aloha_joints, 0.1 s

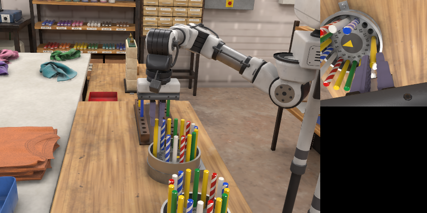R joints 24 108 -78 107 -69 96 -23, 624 247 161, 1 -1 -100, 95 32 1, 11. Torso joints 576. Base. Camera 463 1104 555, 16 -91 -37, -98 -19 4
[0.416, 1.892, -1.362, 1.866, -1.211, 1.674, -0.394, 0.10, 0.576, 0.000, 0.000, 0.000]

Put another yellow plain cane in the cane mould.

[0.417, 1.871, -1.390, 1.887, -1.237, 1.650, -0.386, 0.00, 0.576, 0.000, 0.000, 0.000]
